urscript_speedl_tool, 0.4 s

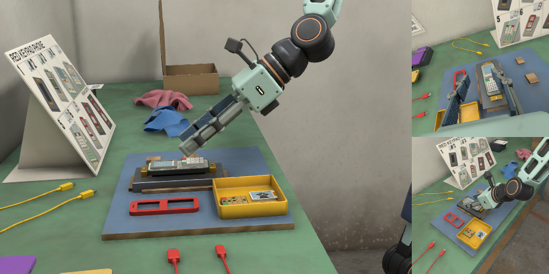R -39 271 961, -79 61 -4, -5 0 100, 62. Camera 375, -1 27 96, 100 4 0

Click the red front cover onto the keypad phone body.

speedl(in_tool([0.035, -0.188, 0.071, 0.00, 0.06, 0.00]), a=5)
rq_move(141)
